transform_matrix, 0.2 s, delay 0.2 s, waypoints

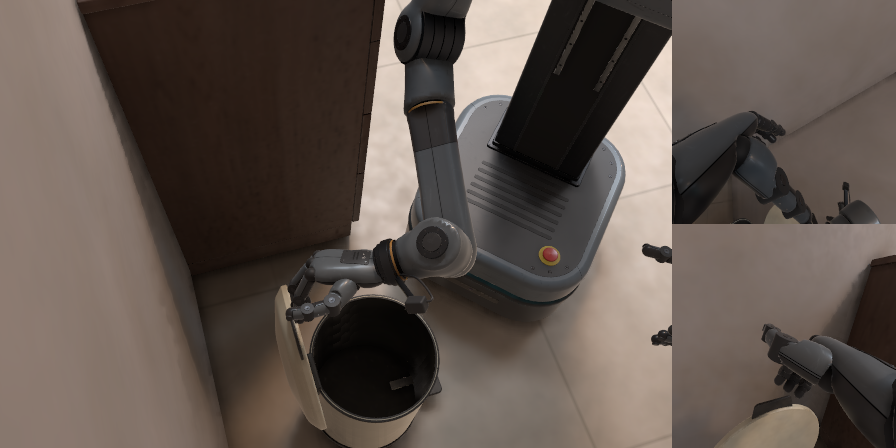R 646 -201 668, 58 -17 -80, 9 -96 27, 0, tips 84 77 74, 24 55 125, 6 55 124, -13 56 121. L 400 224 743, 54 -83 10, -84 -54 7, 96, tips 17 13 122, 29 -106 124, 6 -107 125, -18 -107 121. Camera 935 -24 1635, -41 -20 -89, -48 88 2
right matrix: 0.812 0.093 0.577 0.646 0.232 -0.957 -0.172 -0.201 0.536 0.273 -0.799 0.668; gripper: 0.000; thumb: 0.084 0.077 0.074; index: 0.024 0.055 0.125; middle: 0.006 0.055 0.124; ring: -0.013 0.056 0.121
left matrix: 0.003 -0.839 0.544 0.400 0.119 -0.539 -0.834 0.224 0.993 0.067 0.099 0.743; gripper: 0.096; thumb: 0.017 0.013 0.122; index: 0.029 -0.106 0.124; middle: 0.006 -0.107 0.125; ring: -0.018 -0.107 0.121

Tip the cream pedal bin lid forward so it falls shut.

right matrix: 0.807 0.081 0.585 0.678 0.209 -0.966 -0.154 -0.212 0.553 0.247 -0.796 0.665; thumb: 0.083 0.076 0.074; index: 0.025 0.056 0.125
left matrix: 0.003 -0.840 0.543 0.400 0.120 -0.539 -0.834 0.224 0.993 0.067 0.099 0.742
